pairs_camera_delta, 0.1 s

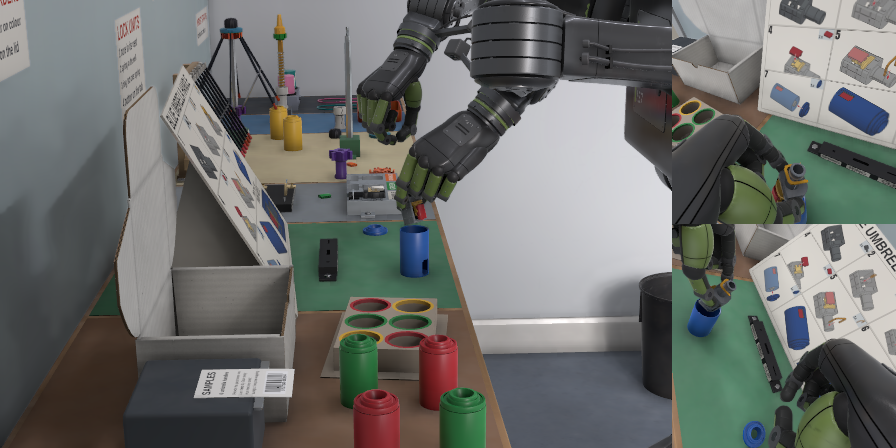R 87 -115 1644, 3 96 27, -71 21 -67, 0, tips 17 37 106, 19 57 108, 7 44 74, -10 40 66, -21 40 59. L 102 -34 1486, -34 76 56, 68 -22 70, 13, tips 15 -27 124, 16 -65 125, 6 -45 62, -10 -43 56, -22 -42 51. Base. Camera 486, -2 -96 -28

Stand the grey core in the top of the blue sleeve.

R: position x=+0 y=+0 z=+0 grip=+1 thumb thumb_x=+0 thumb_y=+0 thumb_z=+0 middle middle_x=+0 middle_y=+0 middle_z=+0 ring ring_x=+0 ring_y=+0 ring_z=+0 little little_x=+0 little_y=+0 little_z=+0 | L: position x=-1 y=+6 z=+2 rotation rx=-0.3 ry=+0.0 rz=-0.1 grip=-13 thumb thumb_x=+2 thumb_y=-17 thumb_z=-5 index index_x=+3 index_y=+16 index_z=-5 middle middle_x=+0 middle_y=+0 middle_z=+0 ring ring_x=+0 ring_y=+0 ring_z=+0 little little_x=+0 little_y=+0 little_z=+0 | base forward=+0 left=+0 turn_left=+0.0
